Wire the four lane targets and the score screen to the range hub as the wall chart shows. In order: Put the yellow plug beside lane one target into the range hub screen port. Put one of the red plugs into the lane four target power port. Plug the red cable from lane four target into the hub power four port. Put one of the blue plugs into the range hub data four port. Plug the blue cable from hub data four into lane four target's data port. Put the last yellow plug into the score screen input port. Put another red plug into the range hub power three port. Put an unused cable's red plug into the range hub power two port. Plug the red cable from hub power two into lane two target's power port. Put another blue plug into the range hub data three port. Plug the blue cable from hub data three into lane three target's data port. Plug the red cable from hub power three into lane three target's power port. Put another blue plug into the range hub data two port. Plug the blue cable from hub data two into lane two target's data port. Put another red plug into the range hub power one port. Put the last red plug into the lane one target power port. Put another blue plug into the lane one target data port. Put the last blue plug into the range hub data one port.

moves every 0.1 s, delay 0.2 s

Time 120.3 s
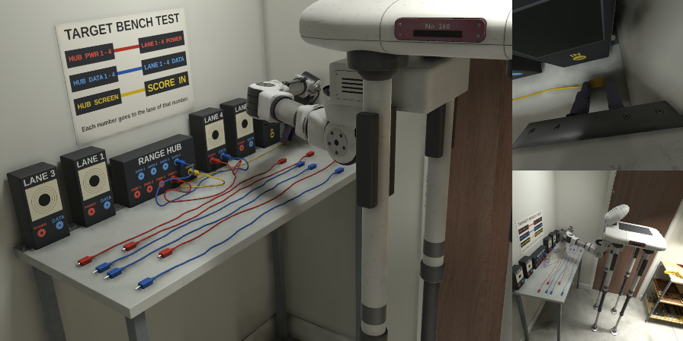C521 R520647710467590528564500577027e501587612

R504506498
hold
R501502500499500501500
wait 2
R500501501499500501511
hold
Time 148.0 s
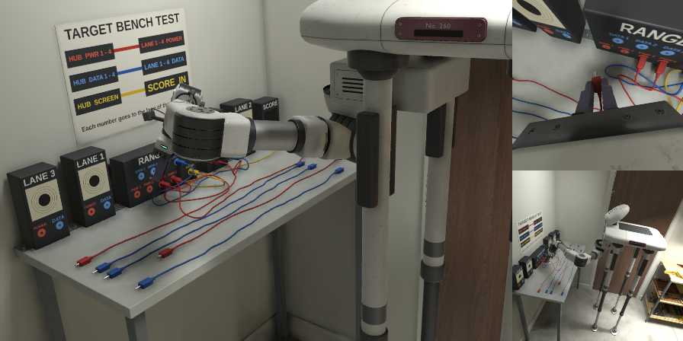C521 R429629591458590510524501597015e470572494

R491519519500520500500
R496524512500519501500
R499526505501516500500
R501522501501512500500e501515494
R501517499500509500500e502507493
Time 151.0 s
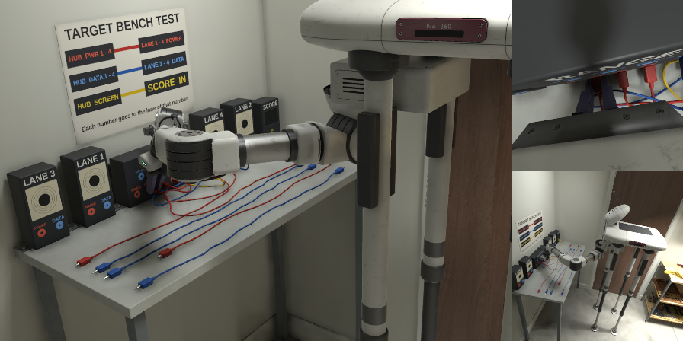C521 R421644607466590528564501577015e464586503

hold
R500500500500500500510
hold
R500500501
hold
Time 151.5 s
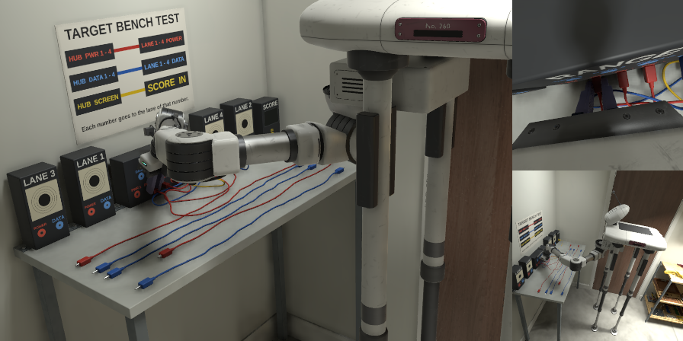C521 R421644607466590528564501577016e465586502

hold
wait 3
R505489498500502500500e502492496
R511478497500505500500e504485492
R524467495500509500500e507481486
R536464495500514500500e509484482
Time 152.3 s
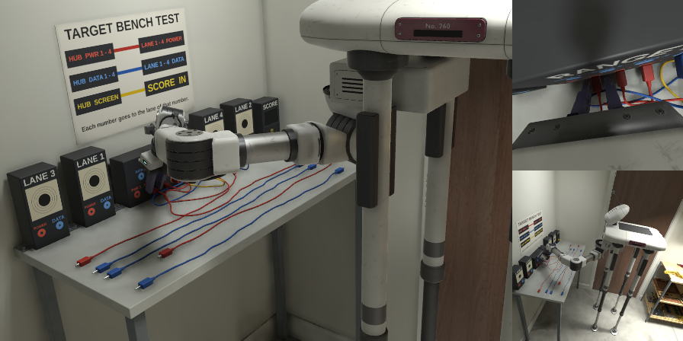C521 R422641607466589529566501576025e465585502

R545465500500518500500e508486486
R549470508500519500500e505487493
R551480519500519499500e499491506
R552488527500519499500e494496517
R551495533499518499500e490498526
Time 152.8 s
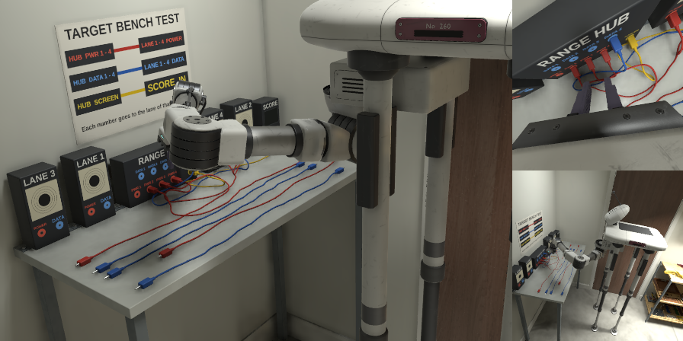C521 R442625608474589537583501556025e468577496

R549498536500517500500e489500532
R548501538500517500500e489499536
R547501538500517500500e490500538
R547501537500517500500e492499541
R548501537500516499500e493501543
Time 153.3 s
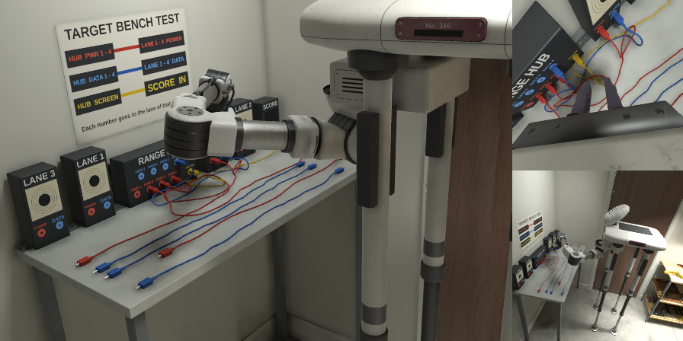C521 R466623626487590542596501529025e464575508

R548501536500516499500e495501545
R548500537500517500500e497501547
R547500537500517500500e500500548
R547500536500517500500e502502548
R547501536500516500500e505502549
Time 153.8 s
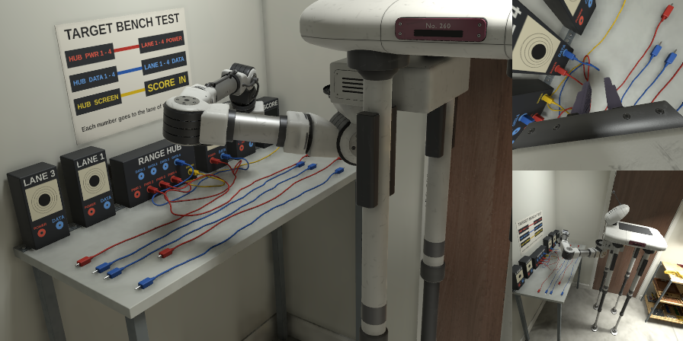C521 R489624645499590544600501500025e460575530

R548501536500516500500e508504551
R547503536500517500500e511506551
R547507535500517500500e512508547
R546515533501517500500e514512545
R544521531501517500500e516515543
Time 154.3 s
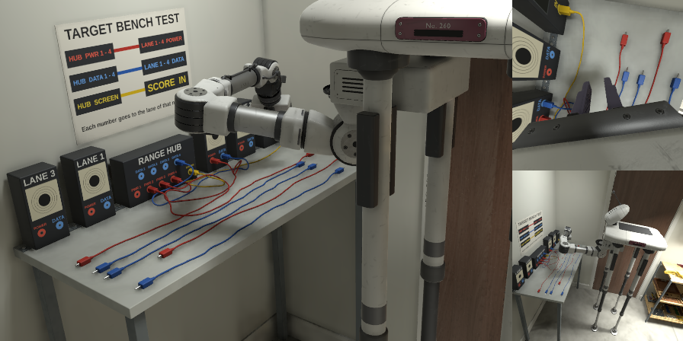C521 R512624664512590542596500471025e462576556

R540527526500517500500e515520537
R535531522500516500500e516522534
R528530517500513500500e513519525
R521526513500510500500
R514518508500506499500
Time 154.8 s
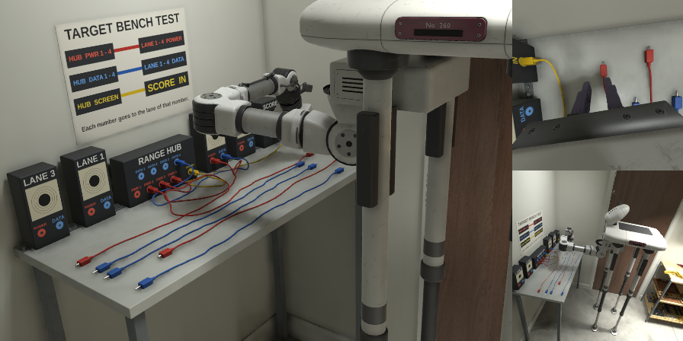C521 R532637678523590537584500445025e469584577

R508510505501504500500
R504505502501502500500
hold
hold
hold
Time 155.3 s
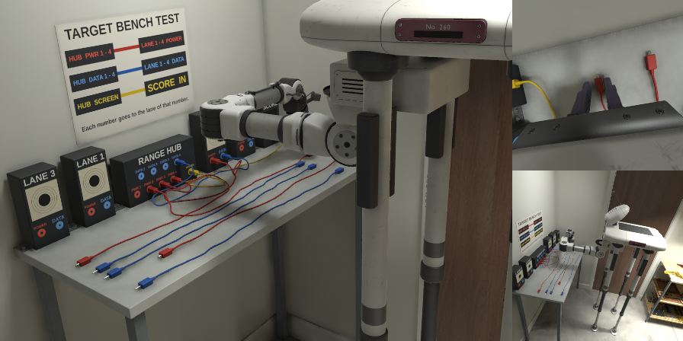C521 R537644681527590535579501438025e473590584

hold
R500507499500501500500
R500515499499502500500
R499518499
R500514500500501500475
R500508500
R500504500
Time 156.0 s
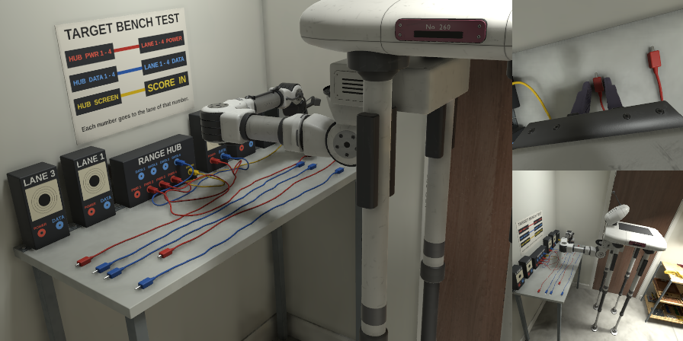C521 R537648681528590534577500437025e473593584

hold
hold
hold
hold
hold
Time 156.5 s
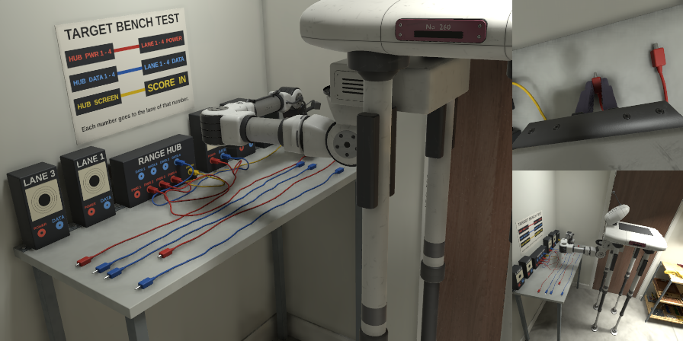C521 R537650681528590534577500437015e473594584

R498492500500497500500e499491499
R495483501500494500500e498486498
R492475502500488500500e498481497
R489476502500483500500e498480496
R486477502500480500500
R484479501500480500500
R483482499500480500500
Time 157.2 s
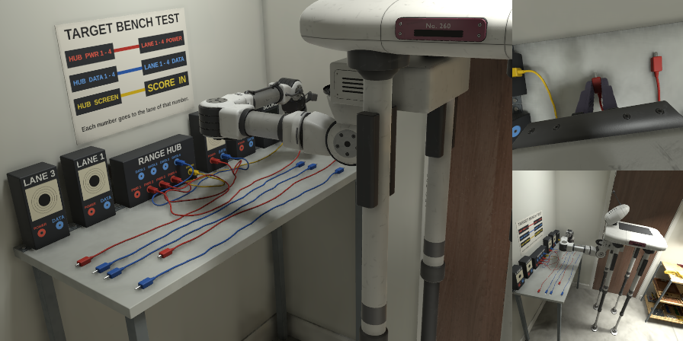C521 R534642681522590538586500449015e472588582

R481486497500480500500
R479491496500479500500e496486491
R477494494500479500500e495487489
R476498492500480500500e495490489
R474500491500480500500e495493489
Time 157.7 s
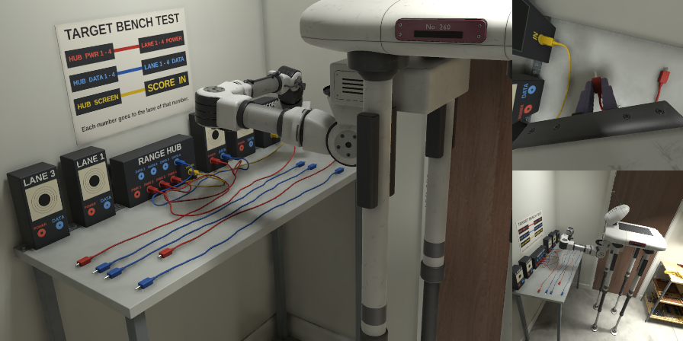C521 R525634680508590543598500482015e470580579

R474500490500480500500e496492490
R474500490500479500500e496492490
R474500491500480500500e497492491
R475501492500480500500
R475503494500480500500
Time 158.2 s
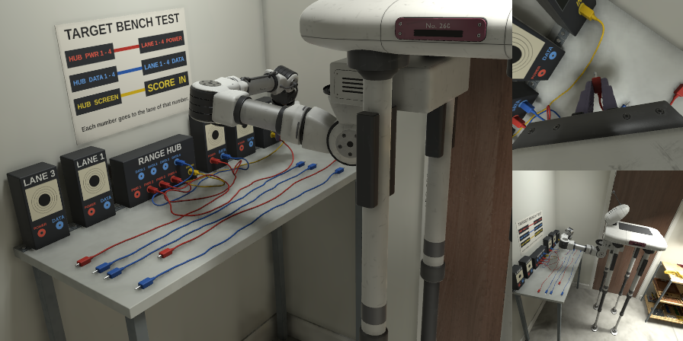C521 R512634675493590543598500518015e468576573

R476506496500479500500
R476509499500479500500
R477511502500480501500e503502507
R478512505500481501500e505501510
R480512506500482500500e506502512
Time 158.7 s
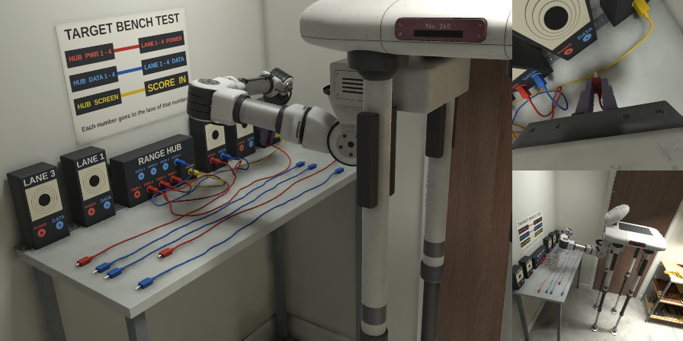C521 R500636672478590538586499551015e468575571

R483511505500484500500
R487509504500488500500
R491506503500492500500
R494503502500495500500
R497501501500497500500
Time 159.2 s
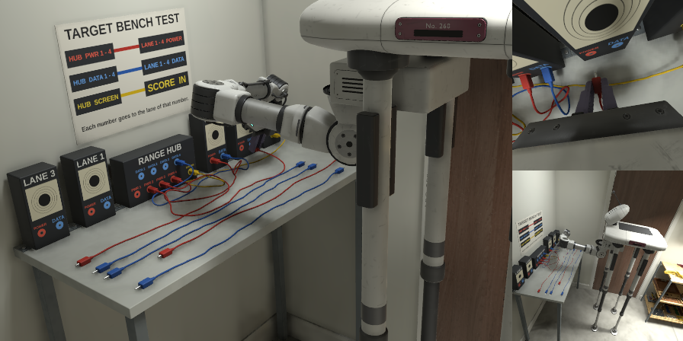C521 R491641674468590530568500573015e470576576

hold
hold
hold
hold
hold
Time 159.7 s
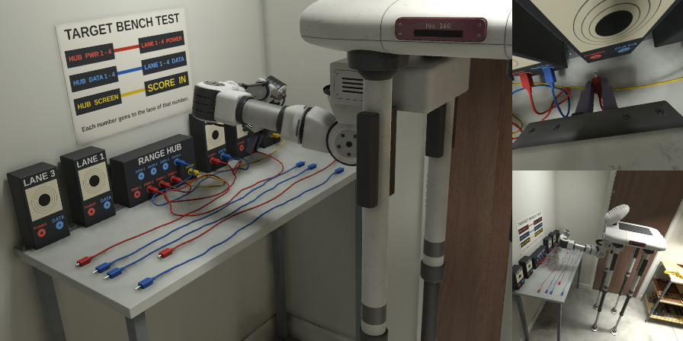C521 R489642675466590528564500577015e470577577

hold
R497500507
R493501513
R491501515
R491501511
R492500509501500501500
R492500508e502497502
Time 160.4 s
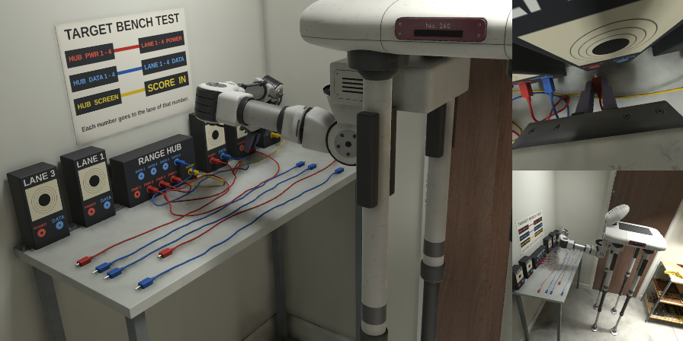C521 R486642679466590528564500577015e471578579

R491500508501500501500e502499503
R490500509e501500501
R491500508
hold
hold
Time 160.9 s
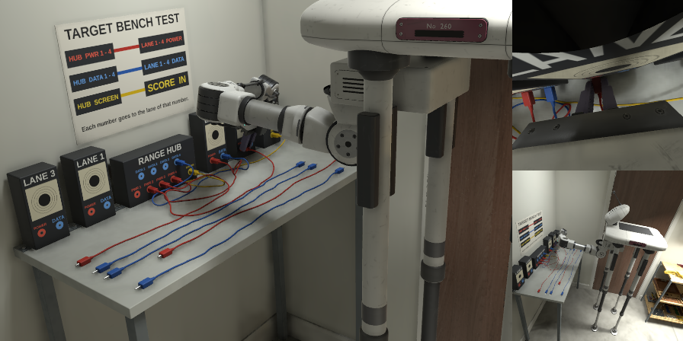C521 R484642682466590528564500577015e472579581

R498501502
R501501499
R501501499501500500500
R501500499
hold
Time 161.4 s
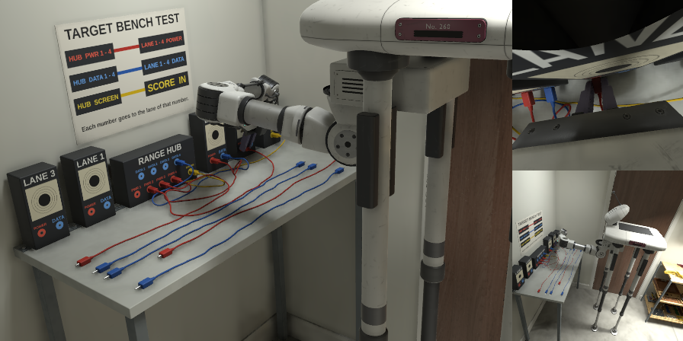C521 R484642682465589529564500577015e472579581

hold
R500500500500501500510
hold
R500500500500500500500
hold
hold
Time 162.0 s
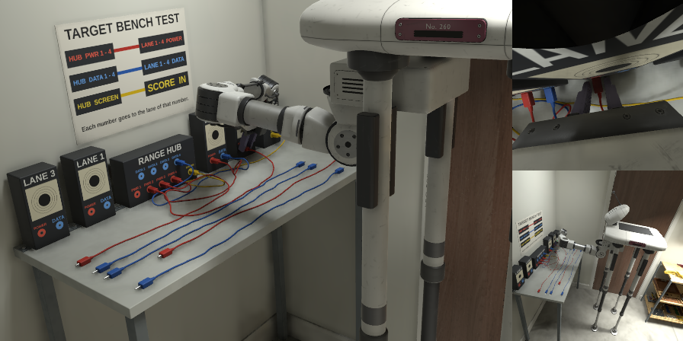C521 R484642682466590529565500576025e472579580

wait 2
R502493498500503500500
R506486496500507500500
R511484492500512500500
R515487489500517500500e492492484
R517490487500519500500e491491481
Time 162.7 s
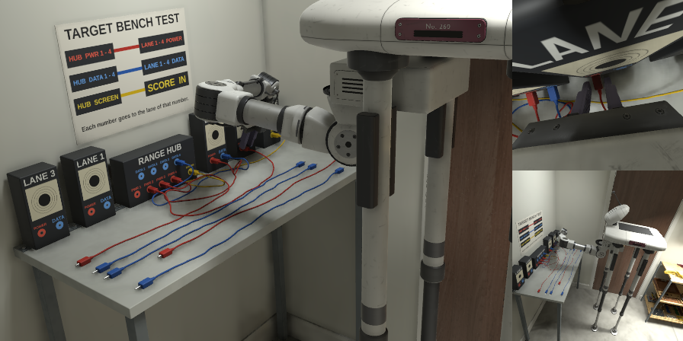C521 R485639681468590531569500573025e471578579

R518489487500520500500
R519491487500520500500
R519492487499520500500
R520494487499520500500
R521496488499520500500
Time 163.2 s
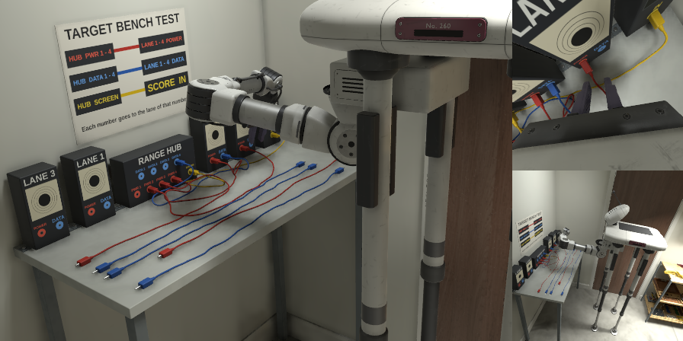C521 R494634675479589540589500546025e467574570

R521499489500520499500e495503489
R522500490500520499500e496503491
R522501489500520500500e496503491
R523502489500521500500e496505492
R522504490500520500500
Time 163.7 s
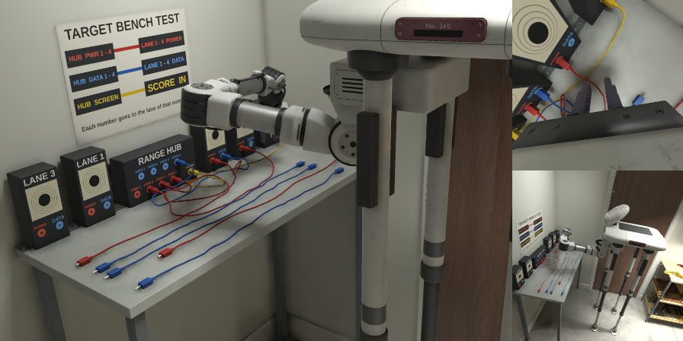C521 R505632669494590544599500513025e465575564

R521506490499520500500
R521508490499520500500
R520510489500520500500
R519512489500520500500
R518514489500520499500
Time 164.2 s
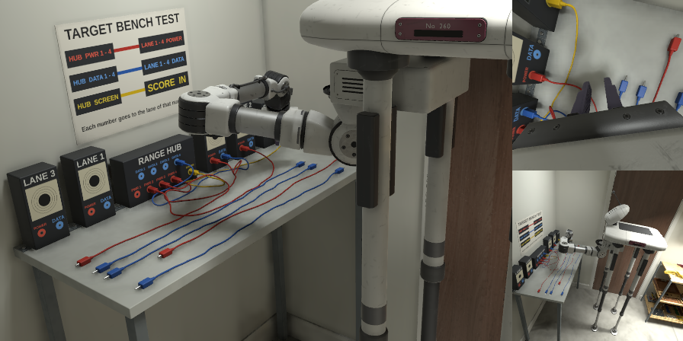C521 R516635664509590543597500478025e463579562

R517514490499519499500e499513500
R515513491500518500500e500510501
R513510492500515500500e500508501
R510509493500512500500e500509501
R507506495500508500500e501505502
